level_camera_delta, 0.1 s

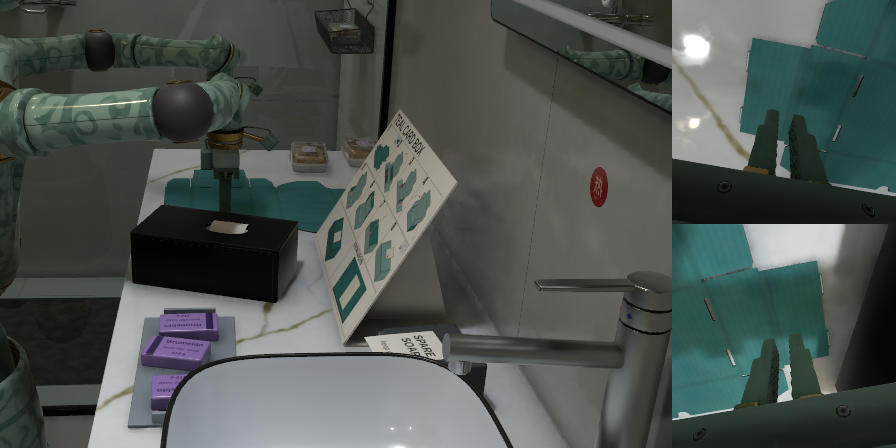R -180 587 1551, 0 100 0, 16 0 -99, 12. L -237 586 1932, 1 100 -1, 15 -1 -99, 12. Base. Camera 658, 2 37 93, 100 -5 0

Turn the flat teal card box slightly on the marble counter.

R501515500 L500515500 B500500500
